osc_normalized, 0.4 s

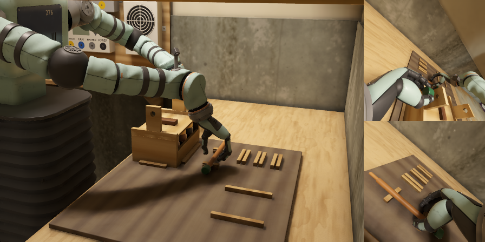R 616 -6 847, -21 15 -97, 98 0 -21, 28, tips 12 19 104, 20 60 105, 5 59 105. L 464 179 958, 7 -100 -5, -90 -8 42, 14, tips 13 -26 104, 21 -52 105, 5 -53 105. Base. Camera 863 -923 1272, -33 89 -33, 94 34 0

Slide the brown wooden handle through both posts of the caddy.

[0.000, 0.000, -0.075, 0.000, 0.000, 0.000, 0.65, 0.001, 0.028, 0.000, 0.002, -0.029, 0.000, 0.000, -0.035, 0.000, 0.000, 0.000, 0.000, 0.000, 0.000, 0.000, 0.99, 0.000, 0.000, 0.000, 0.000, 0.000, 0.000, 0.000, 0.000, 0.000, 0.000, 0.000, 0.000]
